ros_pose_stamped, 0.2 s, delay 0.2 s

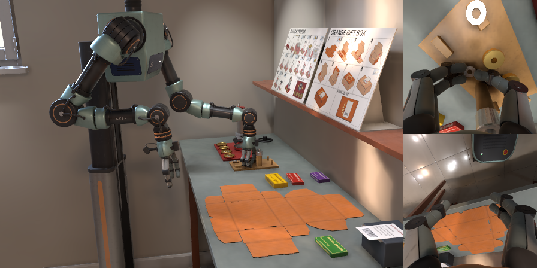R 216 -250 127, 14 0 -99, 0 100 0, 74, tips 0 -46 145, 12 45 147, -12 45 147. L 481 234 9, 0 0 -100, 43 90 0, 12, tips 0 16 129, 12 -13 131, -12 -13 131. Base. Camera 513 -1608 645, -13 96 -25, 99 13 -4
right_pose: {position: {x: 0.2156, y: -0.2497, z: 0.1274}, orientation: {x: 0.001, y: 0.998, z: 0.001, w: 0.069}}
right_gripper: {position: 0.0739}
right_thumb: {thumb_x: 0.0000, thumb_y: -0.0461, thumb_z: 0.1452}
right_index: {index_x: 0.0115, index_y: 0.0450, index_z: 0.1467}
right_middle: {middle_x: -0.0115, middle_y: 0.0449, middle_z: 0.1467}
left_pose: {position: {x: 0.4810, y: 0.2336, z: 0.0093}, orientation: {x: -0.221, y: -0.975, z: 0.000, w: 0.001}}
left_gripper: {position: 0.0117}
left_thumb: {thumb_x: 0.0000, thumb_y: 0.0158, thumb_z: 0.1295}
left_index: {index_x: 0.0115, index_y: -0.0133, index_z: 0.1306}
left_middle: {middle_x: -0.0115, middle_y: -0.0128, middle_z: 0.1306}
base: {forward: 0.0000, left: 0.0000, turn_left: 0.000}

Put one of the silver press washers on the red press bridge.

right_pose: {position: {x: 0.2159, y: -0.2496, z: 0.1273}, orientation: {x: 0.001, y: 0.998, z: 0.001, w: 0.070}}
right_gripper: {position: 0.0744}
right_thumb: {thumb_x: 0.0000, thumb_y: -0.0463, thumb_z: 0.1452}
right_index: {index_x: 0.0115, index_y: 0.0453, index_z: 0.1468}
right_middle: {middle_x: -0.0115, middle_y: 0.0452, middle_z: 0.1467}
left_pose: {position: {x: 0.4803, y: 0.2349, z: 0.0233}, orientation: {x: -0.221, y: -0.975, z: 0.000, w: 0.001}}
left_gripper: {position: 0.0000}
left_thumb: {thumb_x: 0.0000, thumb_y: 0.0121, thumb_z: 0.1279}
left_index: {index_x: 0.0115, index_y: -0.0107, index_z: 0.1293}
left_middle: {middle_x: -0.0115, middle_y: -0.0097, middle_z: 0.1294}
